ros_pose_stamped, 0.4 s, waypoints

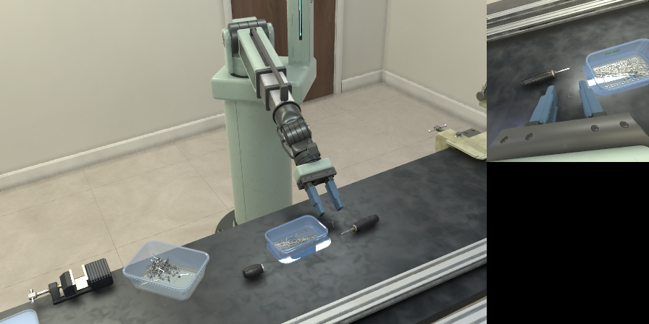R 738 426 42, 63 52 -57, 64 -77 0, 40. Camera 1733 593 792, -80 -31 -52, -32 94 -7
pose: {position: {x: 0.7383, y: 0.4265, z: 0.0418}, orientation: {x: -0.835, y: -0.300, z: -0.434, w: 0.158}}
gripper: {position: 0.0403}

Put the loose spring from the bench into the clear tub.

pose: {position: {x: 0.7433, y: 0.4372, z: 0.0167}, orientation: {x: -0.837, y: -0.291, z: -0.438, w: 0.152}}
